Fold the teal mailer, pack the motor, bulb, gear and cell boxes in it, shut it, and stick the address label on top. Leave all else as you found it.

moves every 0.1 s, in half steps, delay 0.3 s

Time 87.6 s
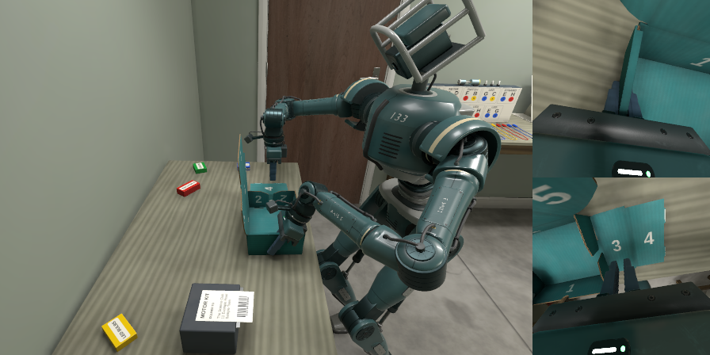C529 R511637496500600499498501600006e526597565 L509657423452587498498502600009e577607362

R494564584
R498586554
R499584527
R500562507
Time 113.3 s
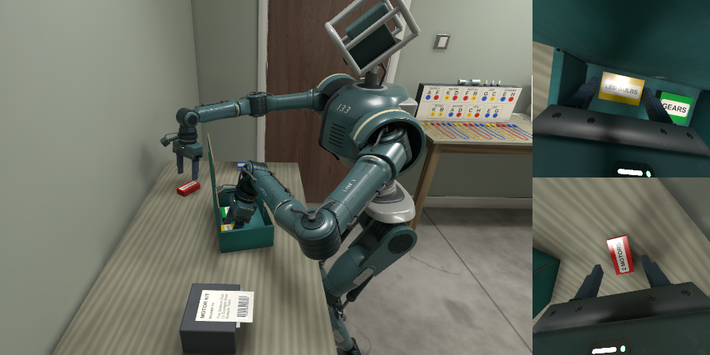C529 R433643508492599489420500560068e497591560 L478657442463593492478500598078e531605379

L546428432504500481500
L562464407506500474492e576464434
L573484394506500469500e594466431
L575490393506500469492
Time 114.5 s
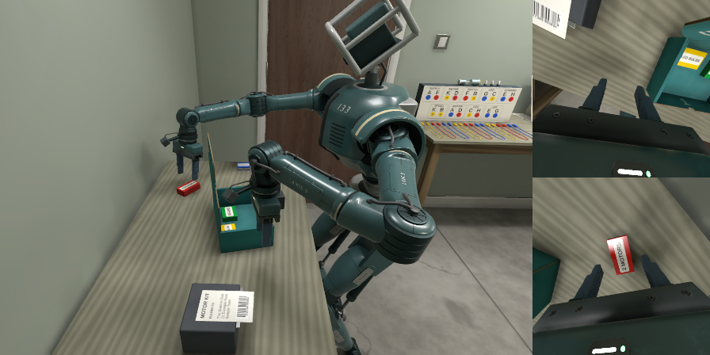C529 R433643508492599489420500560068e497591560 L504629404500600500479500598050e562585357

R500576500
R500556500
R500530500
R500510500
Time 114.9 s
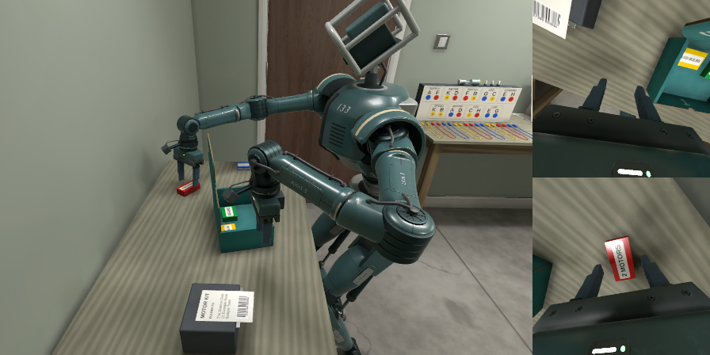C529 R433650508492599489420500559066e497595559 L504629404500600500478500598050e562585357

hold
R500500500500500500480
hold
hold
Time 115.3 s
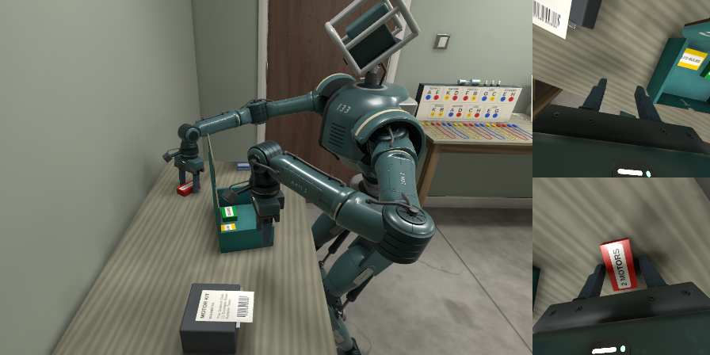C529 R433658508492599489419500559060e498598558 L504629404500600500478500598050e562585357

hold
R500500500500500500497
hold
hold
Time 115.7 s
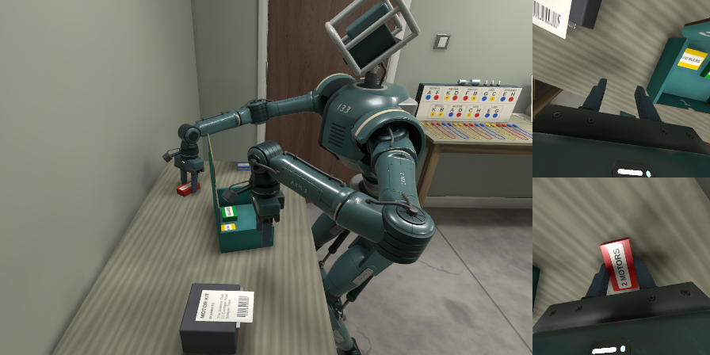C529 R433658508492599489419500559041e498598558 L504629404500600500478500598050e562585357

R500448500
R501396502
R512372514500504500500
R534392528500508500500e506454559
R567434541500516500500e521478587
R600472540500522500500e534498600
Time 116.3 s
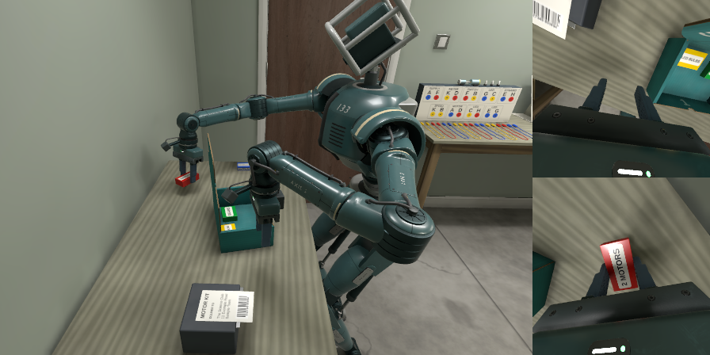C529 R433644508492599489419500559041e497594560 L504629404500600500478500598050e562585357

R620496520502524499500
R624500490501524497500
R619502458501526497500
R609502435499526498500
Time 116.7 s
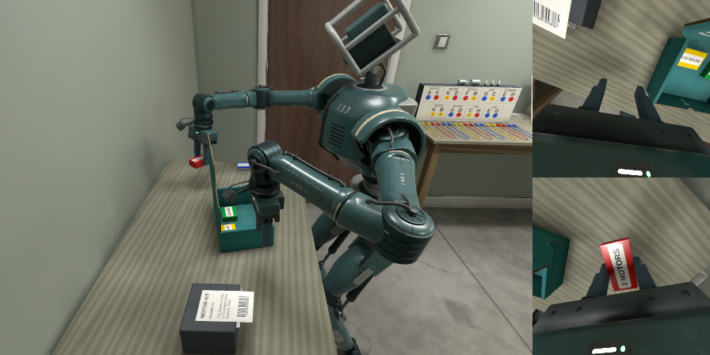C529 R449632515489599490427499569041e501589576 L504629404500600500478500598050e562586357

R583500409499526498500
R560500389501524497500e463504411
R545500377502524499500e462498391
R539500376500524500500e470498385 L500500500
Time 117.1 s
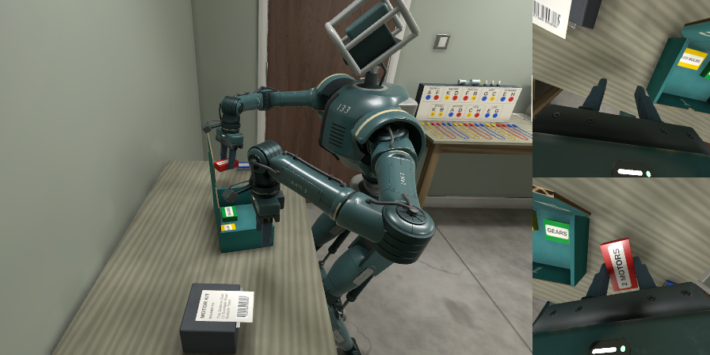C529 R472632506488599492441500581041e504591581 L504629404500600500478500598050e562586357

R539498376500524500500e479498381
R540500378500522500500
R540500378498522501500
R539502379498522501500
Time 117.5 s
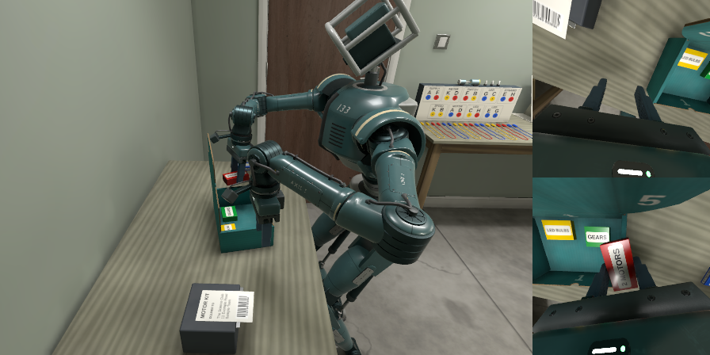C529 R481632481487599494456500590041e497591560 L504629404500600500478500598050e562586357

R535524389500522500500
R529552405500518500500
R519588443497512499500
R509608477e517550486
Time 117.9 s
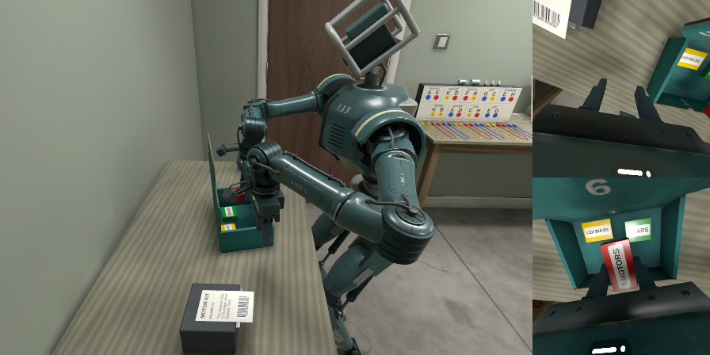C529 R489633455486599497471499596041e496591534 L504629404500600500478500598050e561586357

R501586497e509536503
R498548501
R499526503
R499522503500500500509
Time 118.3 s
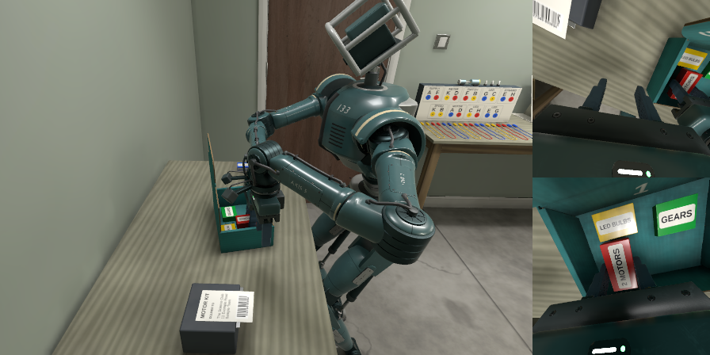C529 R493651445486599497479500598041e501599521 L504629404500600500478500598050e562586357

R500514500
R500506500
hold
hold
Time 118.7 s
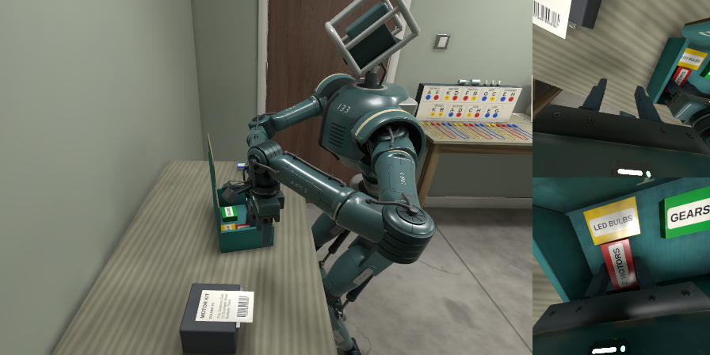C529 R493657445486599497479500598044e502602521 L504629404500600500478500598050e562585357

hold
R500450500
R498402504
R497382517
R495398539502502499503e478448532
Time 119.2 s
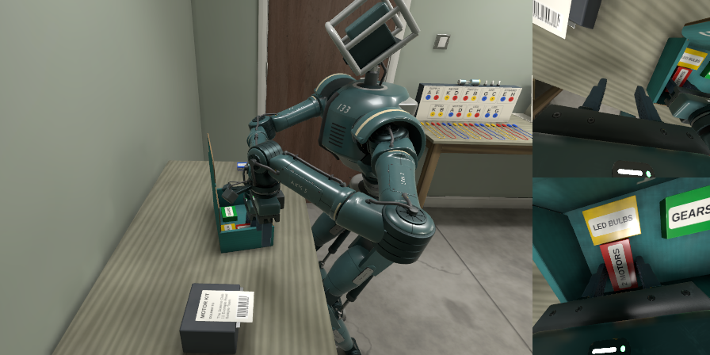C529 R493657445486599497479500598050e502602521 L504629404500600500478500598050e562585357

R492434573501502497500
R489470604501504494503
R489494622501506494500
R488500624501506494500e494500618
